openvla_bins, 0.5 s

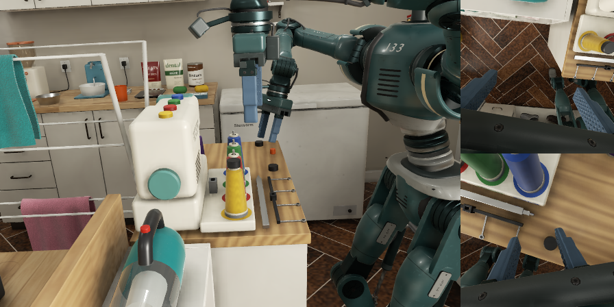R 111 -53 1205, -22 96 17, -49 -26 83, 50. L 40 -80 675, 6 94 33, 14 -34 93, 110. Base. Camera 480, -5 -94 -33

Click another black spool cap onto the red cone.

130 120 222 129 142 133 117 128 128 128 128 128 128 255 128 128 128
